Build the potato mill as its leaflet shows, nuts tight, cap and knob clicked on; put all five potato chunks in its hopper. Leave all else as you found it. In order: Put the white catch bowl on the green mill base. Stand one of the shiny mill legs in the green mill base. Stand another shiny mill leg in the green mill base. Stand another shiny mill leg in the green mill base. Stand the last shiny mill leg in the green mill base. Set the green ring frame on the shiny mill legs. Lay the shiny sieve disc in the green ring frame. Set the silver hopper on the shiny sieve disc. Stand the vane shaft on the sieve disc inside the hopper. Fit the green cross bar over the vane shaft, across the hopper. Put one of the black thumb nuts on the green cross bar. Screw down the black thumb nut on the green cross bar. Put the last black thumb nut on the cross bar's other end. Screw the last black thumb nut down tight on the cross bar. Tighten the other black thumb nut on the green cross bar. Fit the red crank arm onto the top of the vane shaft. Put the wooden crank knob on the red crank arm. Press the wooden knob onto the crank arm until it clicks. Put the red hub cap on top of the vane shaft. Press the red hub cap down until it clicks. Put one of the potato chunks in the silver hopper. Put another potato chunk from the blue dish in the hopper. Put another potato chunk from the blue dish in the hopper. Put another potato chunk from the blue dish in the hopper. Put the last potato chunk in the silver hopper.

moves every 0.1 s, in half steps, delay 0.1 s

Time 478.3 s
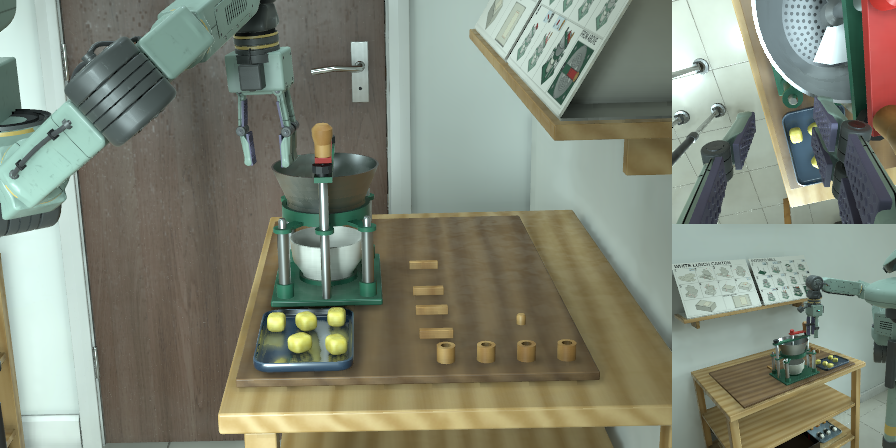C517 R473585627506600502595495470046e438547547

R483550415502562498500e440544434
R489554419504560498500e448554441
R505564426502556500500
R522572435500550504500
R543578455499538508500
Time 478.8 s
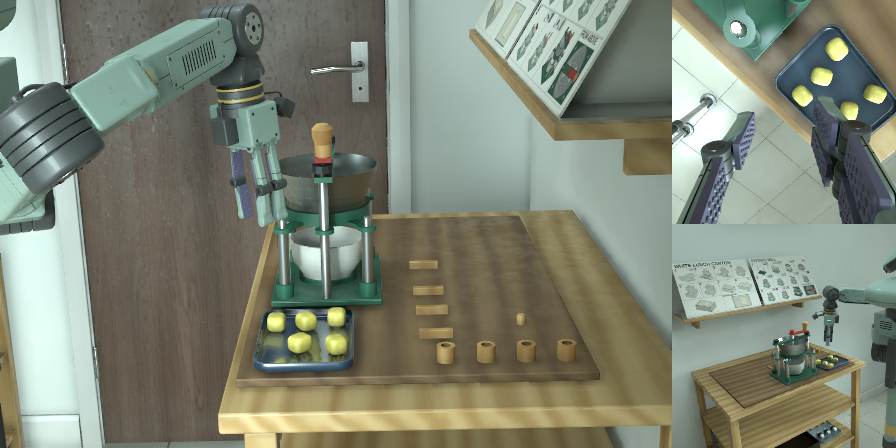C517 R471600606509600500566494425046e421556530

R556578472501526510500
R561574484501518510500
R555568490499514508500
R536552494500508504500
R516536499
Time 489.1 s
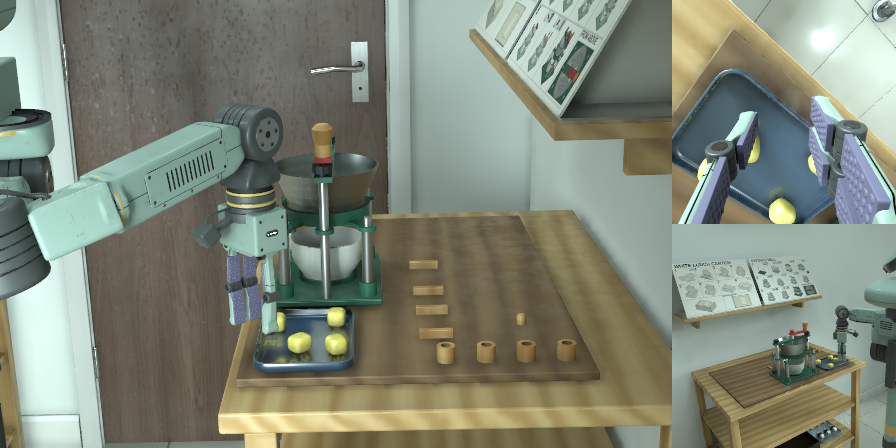C517 R471627581500600500436500577042e408583518

R560502496
R544514497
R522528497
R508534499e502528498
R502532500
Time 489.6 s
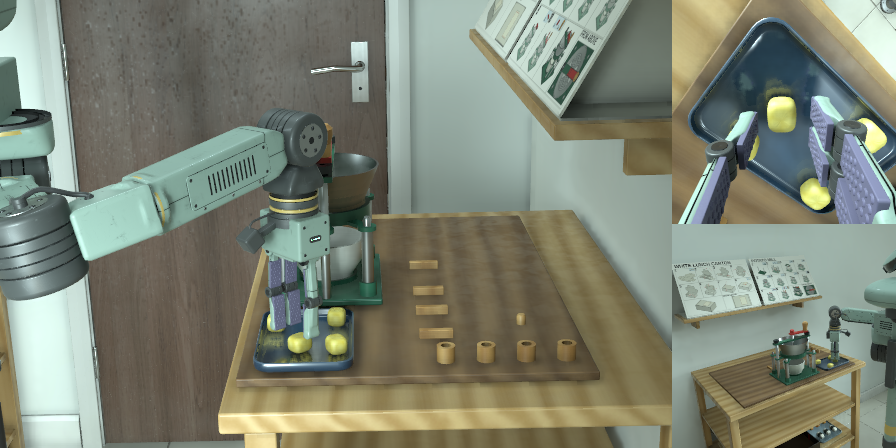C517 R484631581499600500436500577042e417584521

R500520502
hold
hold
R500498498500500498481
hold
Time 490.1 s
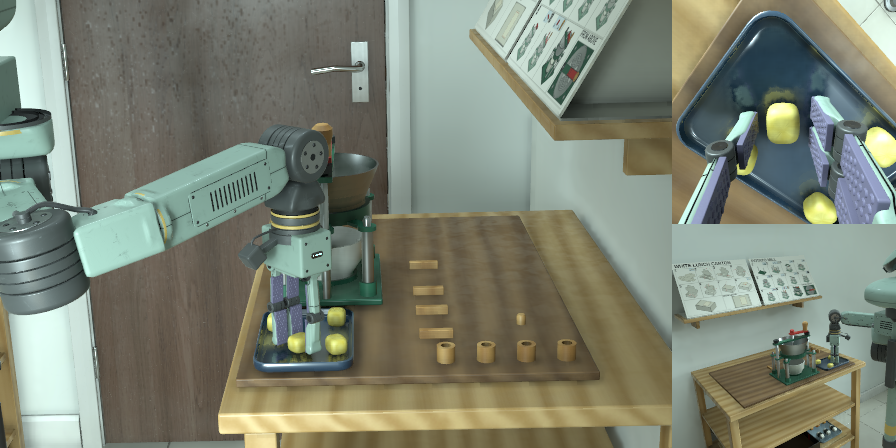C517 R484635581500600500436500577042e417587521

R500500500500500500500
hold
hold
hold
hold
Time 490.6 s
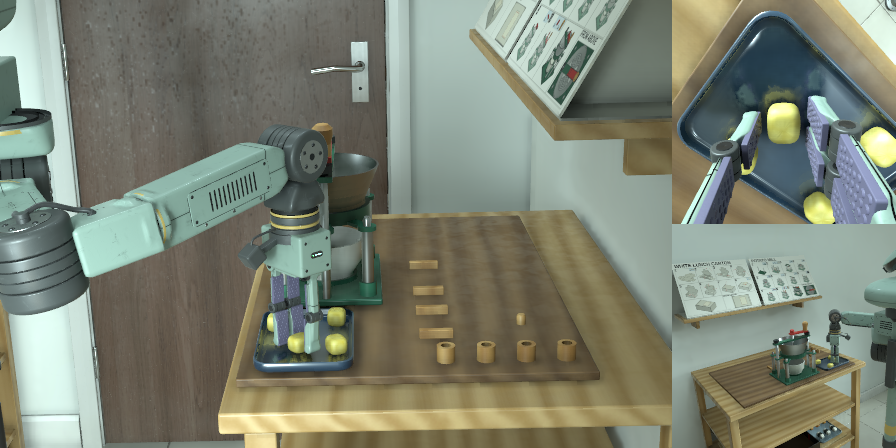C517 R484635581500600500436500577033e417587521

hold
hold
hold
R500478500
R498454506500502500500
R492436524504510498500
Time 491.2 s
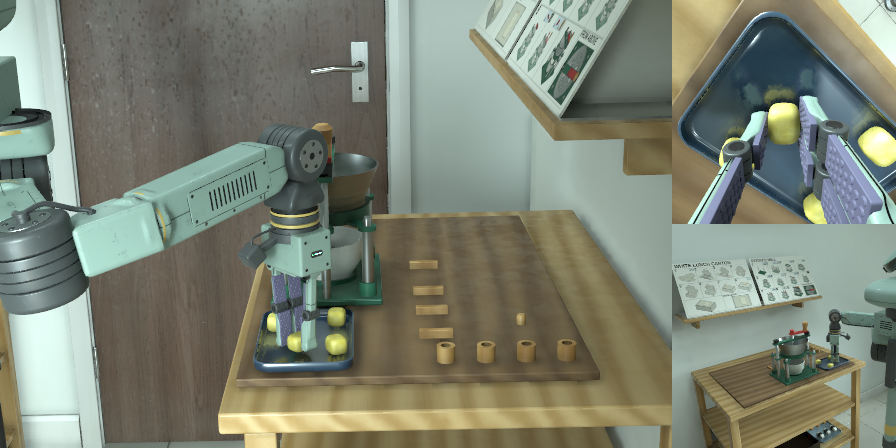C517 R484633581500600500436500577024e417586521

R487434545508518497500
R484428561512522495500
R482424569514526495500
R479420571514528493500
R483422571515530491500
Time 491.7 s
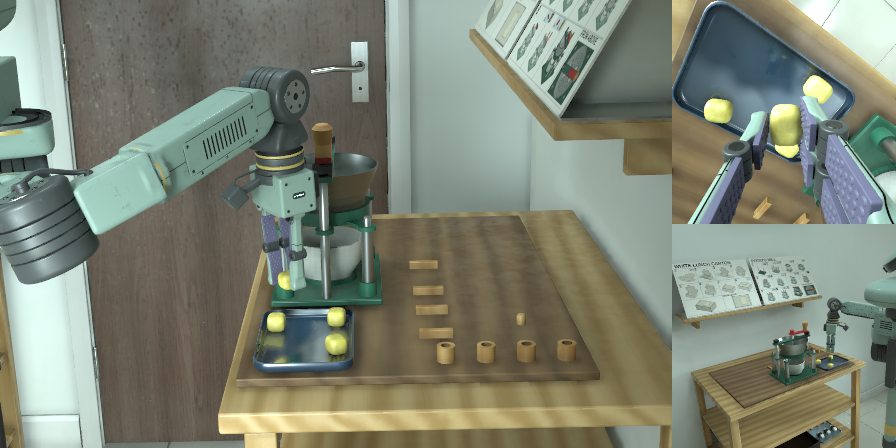C517 R480613595505599509451495587024e420575523

R489424577515532489500
R495428578515534487500
R501430582517538483500e510438525
R505432584517542479500
R508436587516542477500
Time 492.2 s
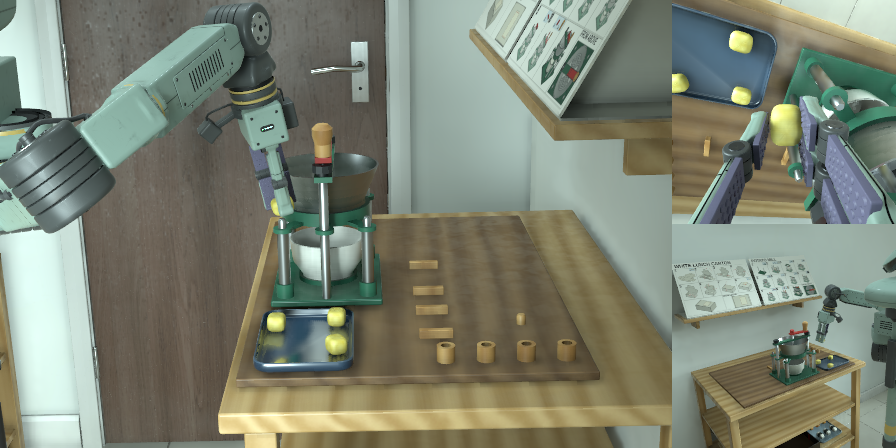C517 R478595613520597517477488597024e424564528

R508442591516542475500e539452545
R504466592514538477500e575486555
R498492594511532481500e594504566
R492514590507524484500e596512572
R489526573505516488500e570506563
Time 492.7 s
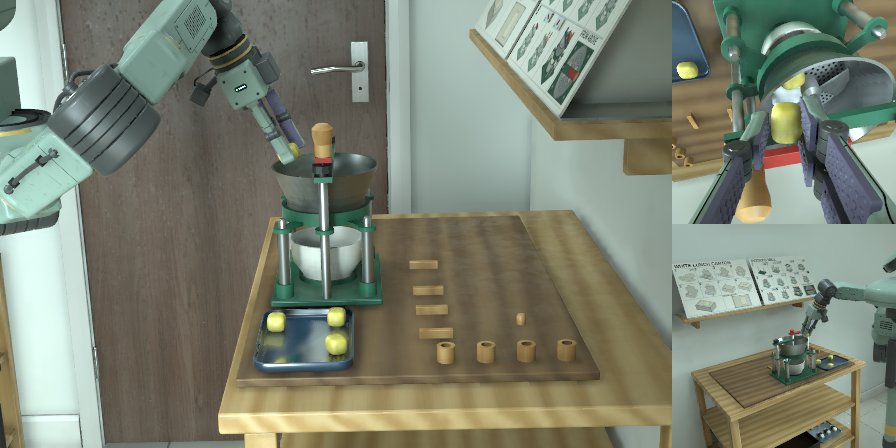C517 R479583638545588516508478597024e438553542

R497530546502510494500
R506528524502504498500
R507518508
hold
hold
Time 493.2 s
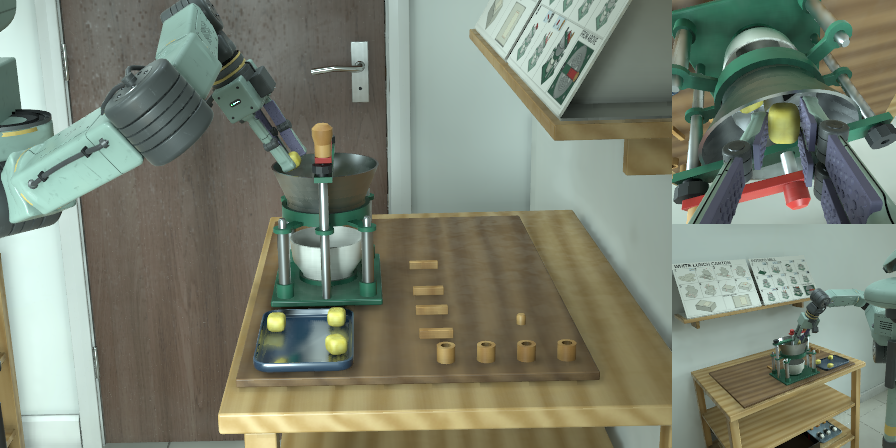C517 R479590649551585514515476596024e448554551

hold
R508514501
R518528503500498500500
R522538503
R522538505
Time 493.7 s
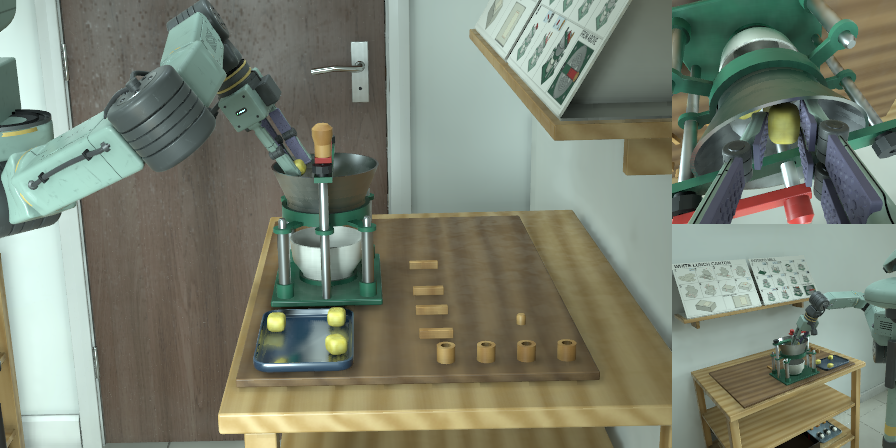C517 R481594649551585514514475596024e449555551

R520532505
R514524503500500498506
R508512503
hold
hold
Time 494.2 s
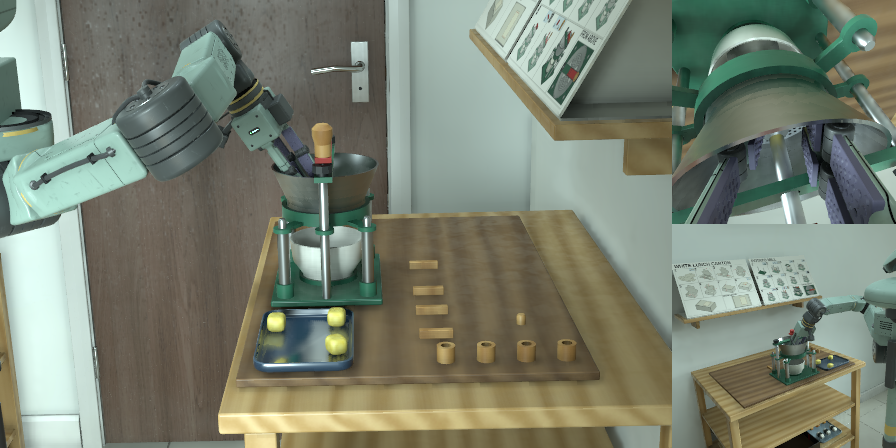C517 R485600650551585514514475596030e451558552

hold
hold
R486480495
R474458492500500502516
R471442488
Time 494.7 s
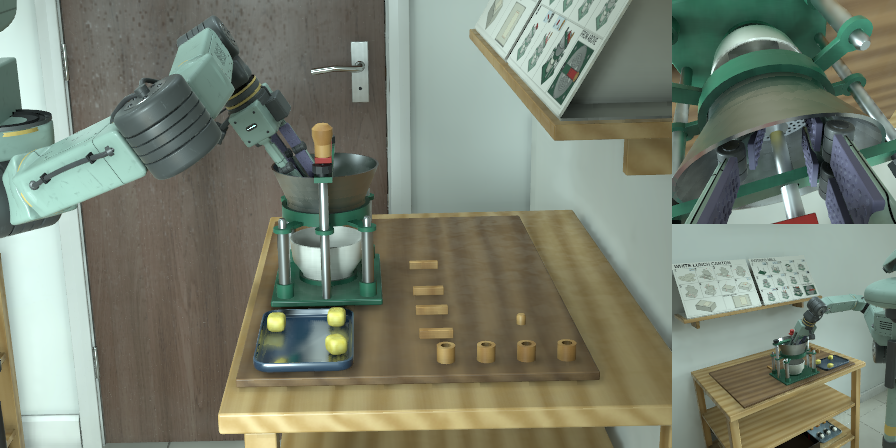C517 R483597650551585514514475596030e450558551

R475434484500500504500
R488422473499500508500
R500416464499502512500
R503432456501514514500
R495460452503528512500
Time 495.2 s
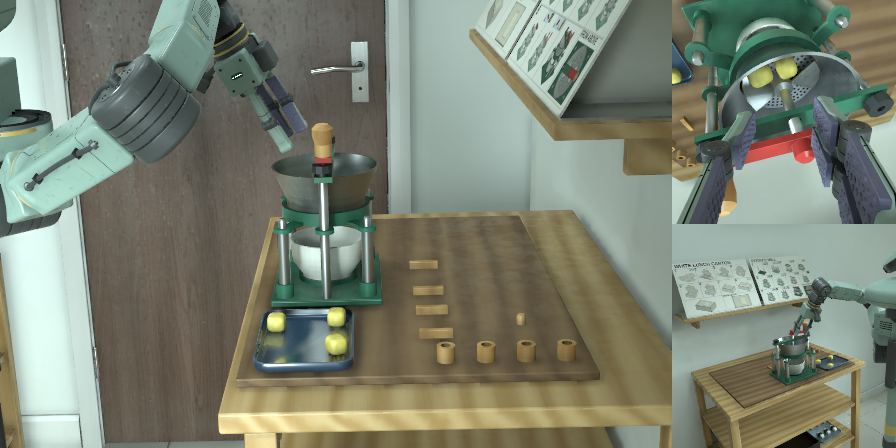C517 R479578643546588514517476596046e445552549

R477498448504548506500
R463534446504566502500
R455558445506576500500
R451568445506580500500e465474490
R449570445506582502500e490494497
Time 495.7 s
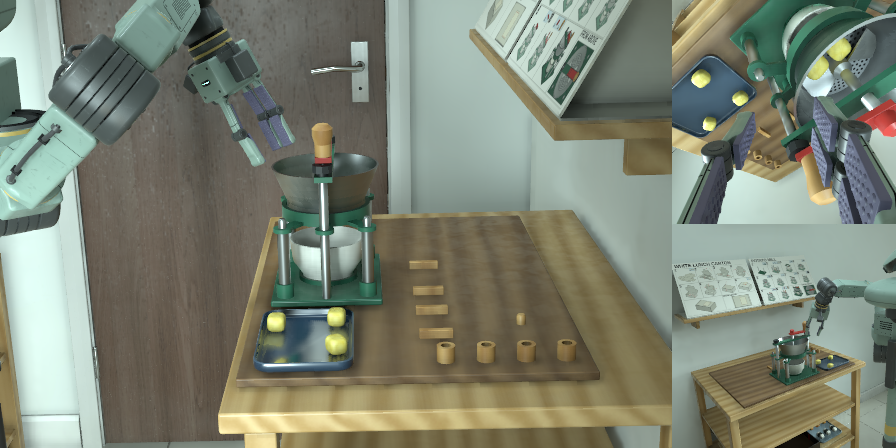C517 R471583629544589494564473572046e435546544

R451568449506582502500e492492499
R451570447506582500500e498502498
R451568447504580500500e498504496
R451568449506580500500e488498493
R453566451506580500500e497514488
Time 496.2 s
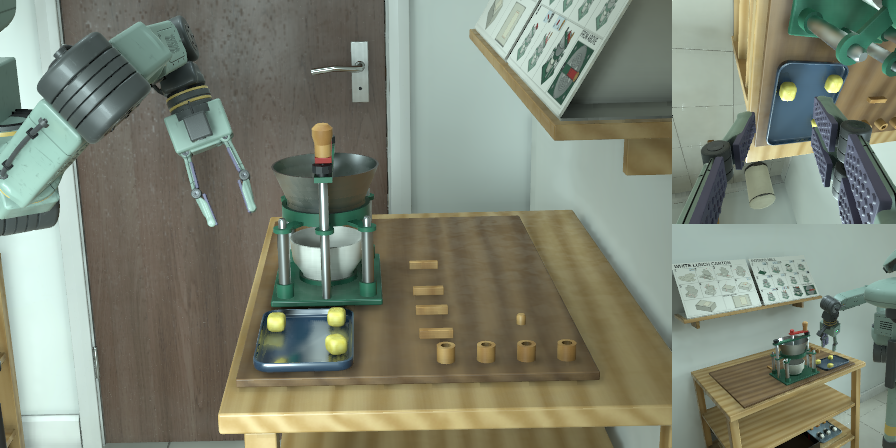C517 R458602615530591470595471508046e432545543

R463562452506582502500e497522482
R479556457508582505500e487514481
R500546464510582507500e483510483
R520536471511580509500e502542476
R545526479513578513500e513552479
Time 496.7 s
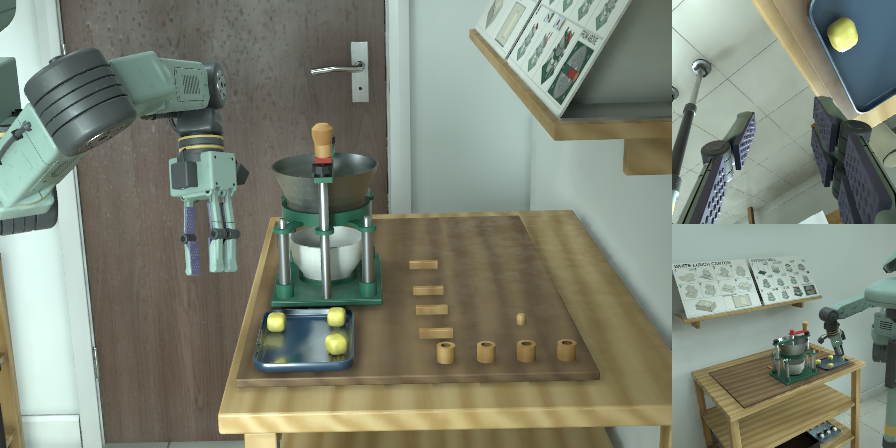C517 R452617603501593464576476439046e429548539

R567518482513580515500e515538489
R587508488515578517500e520526501
R597502492517574517500e524526504
R588502496515566513500e526526506
R570504497511554511500
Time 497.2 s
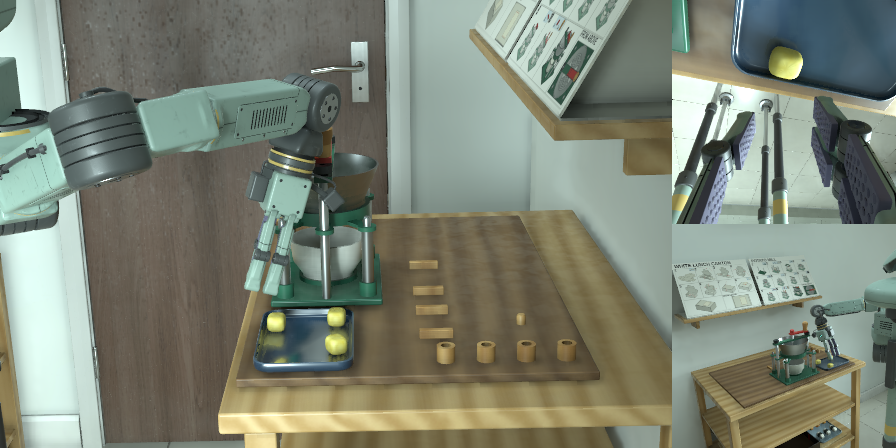C517 R473620599467594489518495402046e434558536

R540512501508532507500
R516520501504516502500
R502516502
hold
hold
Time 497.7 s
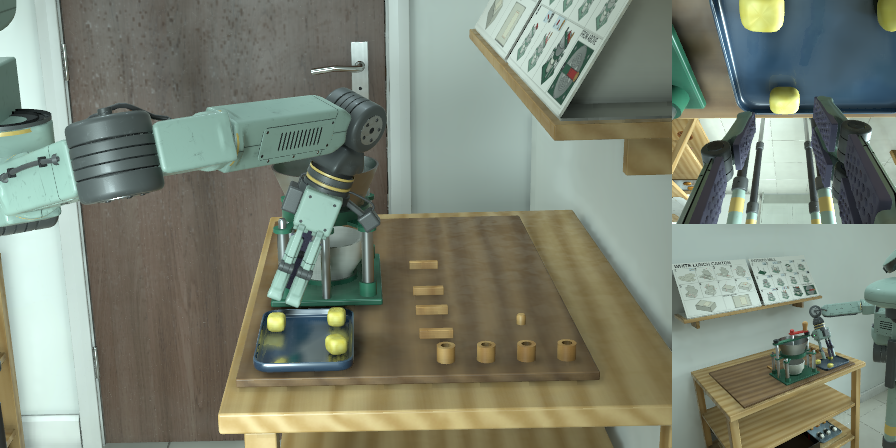C517 R480624599462592501496500400046e437563537

hold
R494514500500500498500
R488528499
R484540499
R484540499
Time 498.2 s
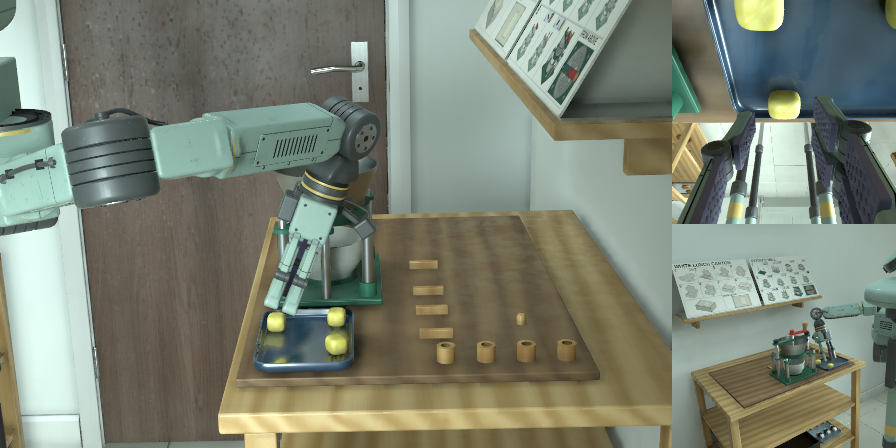C517 R478627599463593501496500400046e436564536

R486534501
R490524501
R496512500
hold
R500500500
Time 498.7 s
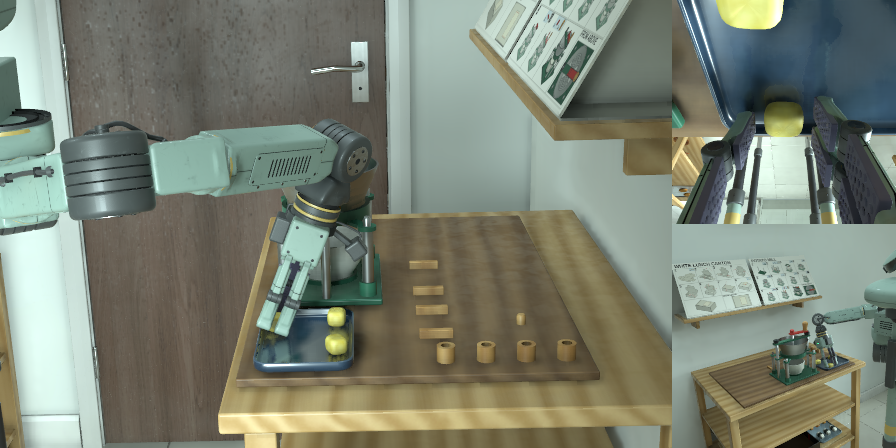C517 R476634599463593501497500400046e436567534

R500500500500500500482
hold
hold
hold
hold
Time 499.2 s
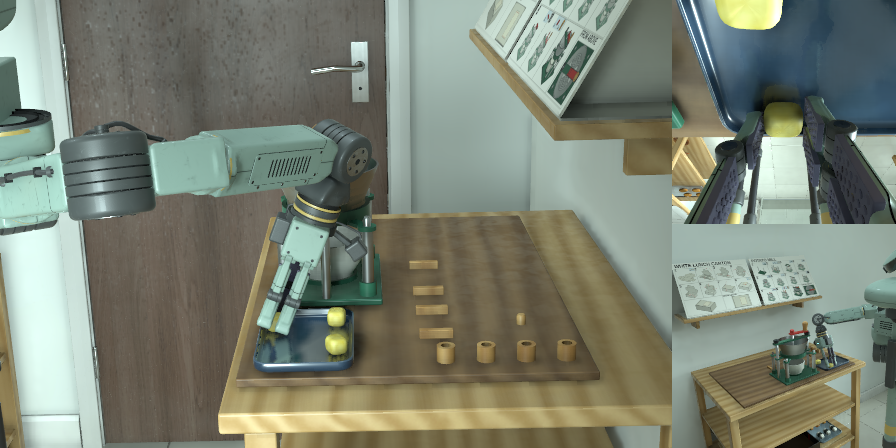C517 R476634599463593501497500400029e436567534

hold
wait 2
R498478500500498500500
R494458502500494500500
R476456502500474498500
R454466505500450498500
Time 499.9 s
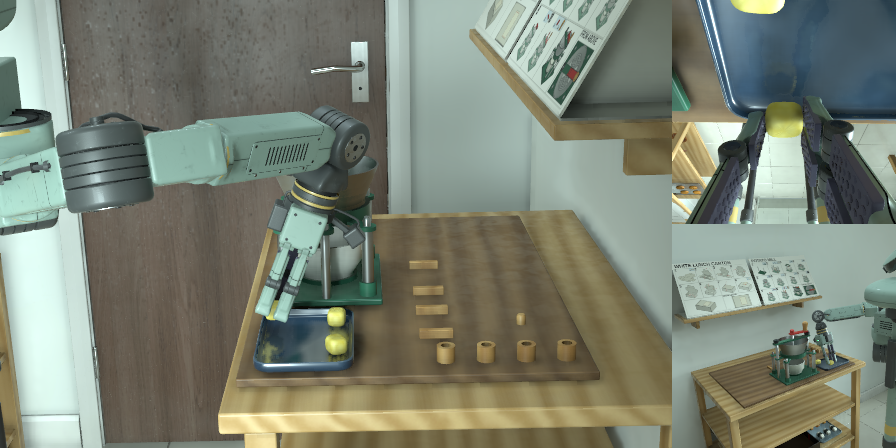C517 R475629599463593500501500400028e435565534

R439470506500432500500
R433470508500424500500
R433472510500420500500
R435470512500418500500
R445466518500418500500
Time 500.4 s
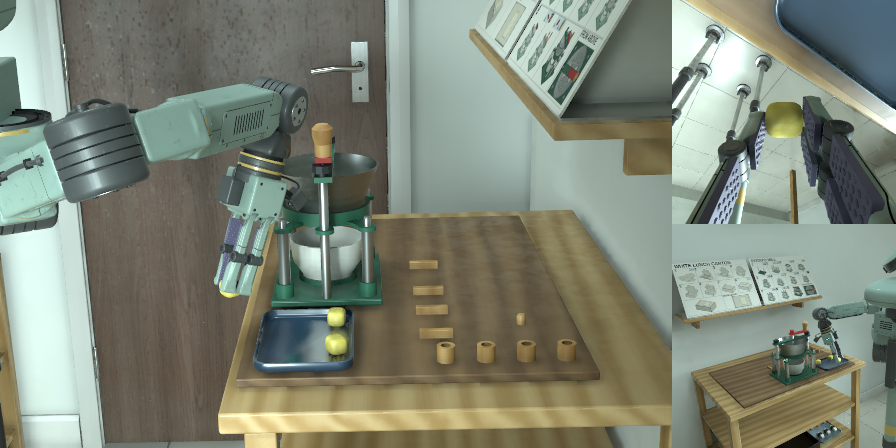C517 R458620601473594478562500422028e433561534

R458464525500420500500e509466523
R472462536500420502500e520460533
R487456545500422502500e535476540
R506452559500420502500e555490550
R520448565500420502500
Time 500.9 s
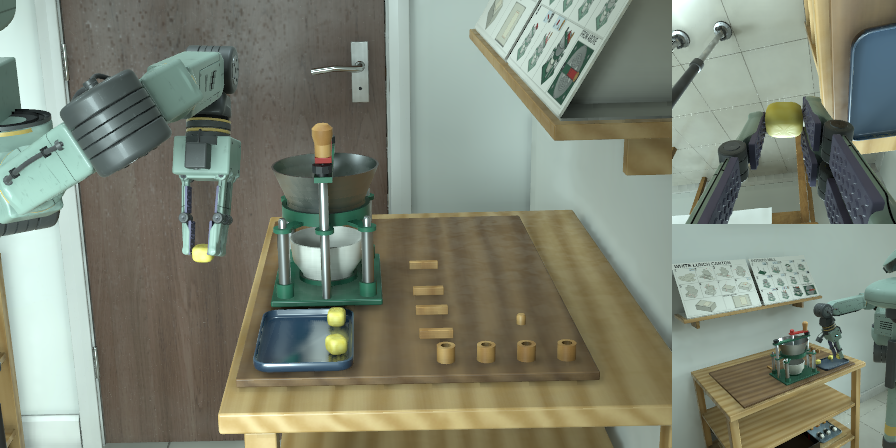C517 R450610610495594465599499484028e438554541

R529446572500420502500e552484563
R535442576500418502500e534466562
R537444577500422500500e530474558
R537442579500420500500e538494557
R537444579500418500500e525486548
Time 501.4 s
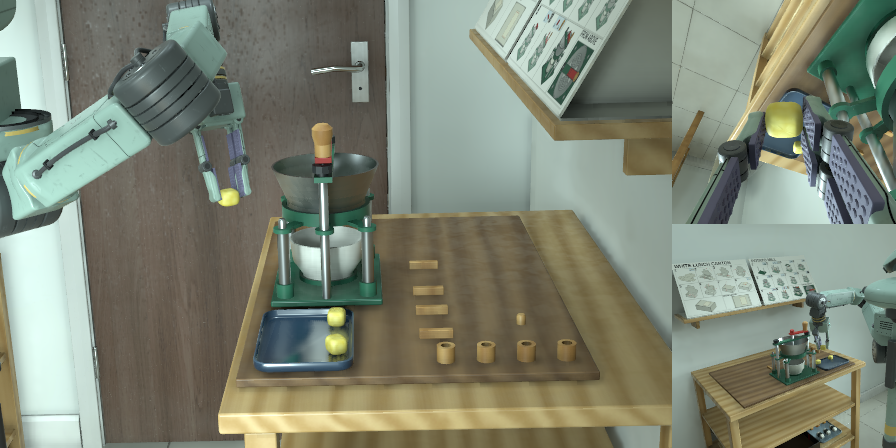C517 R458595630520594470583500555028e450549557

R539446575500420500500e516484539
R544452561500420500500e520510525
R555464546500420502500e516522505
R565480522500424504500e503526480
R566492506500430504500e502536470
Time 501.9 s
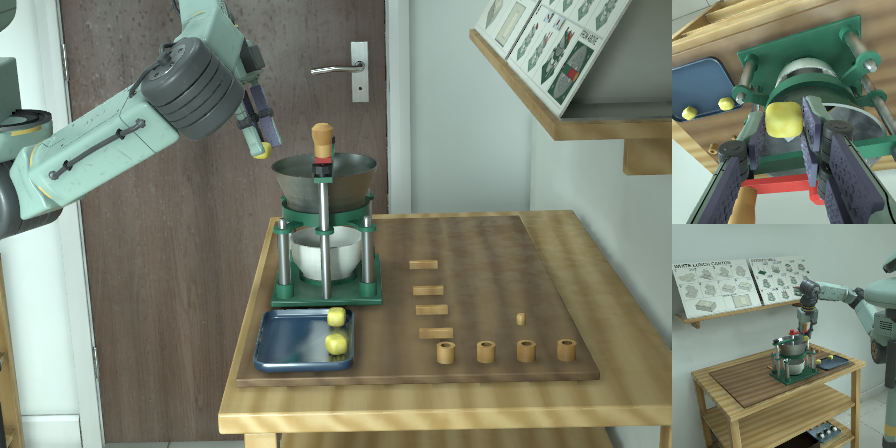C517 R471582647533594490524502597028e456550566

R548508497500454502500e498526472
R532520498500476500500e487504477
R514516499e489494487
R504506498500498500500e494496494
hold
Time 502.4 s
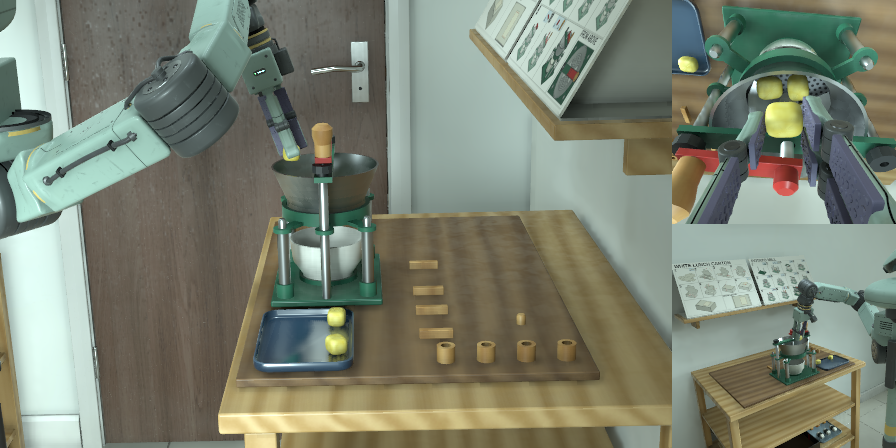C517 R480585647532595500495502600028e455554561

hold
R504514500
R508530499
R512542499
R514544499
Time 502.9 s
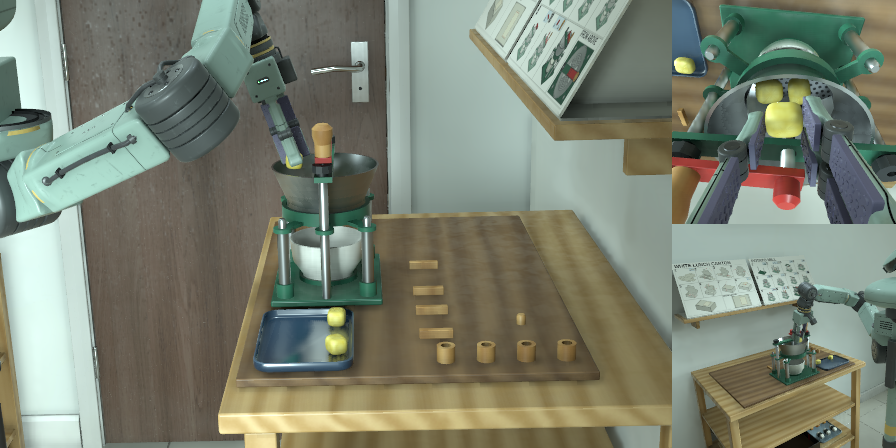C517 R481589646532595500495502600028e455555560

R512538501
R510528501500500500506
R504514500
hold
hold
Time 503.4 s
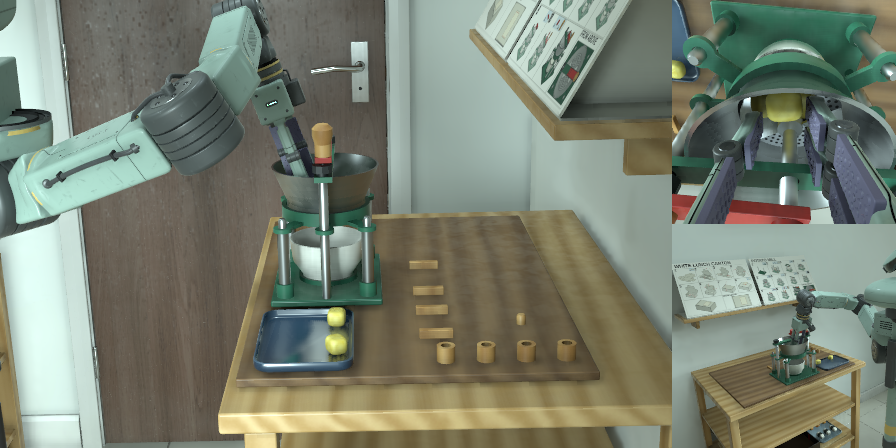C517 R484596646532595500495502600035e456559559

hold
hold
R494478500
R486456499
R482446497
R481446491500500500512
